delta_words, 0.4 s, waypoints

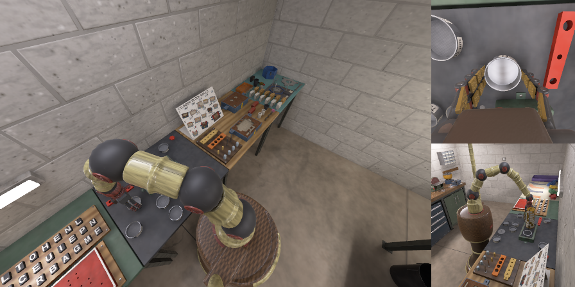R -499 920 260, 0 100 0, -77 0 64, 79. Base. Camera 960, 0 79 62, 100 -1 0

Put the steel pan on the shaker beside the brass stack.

R right 39 up 57 away 10 close 10 B500500500
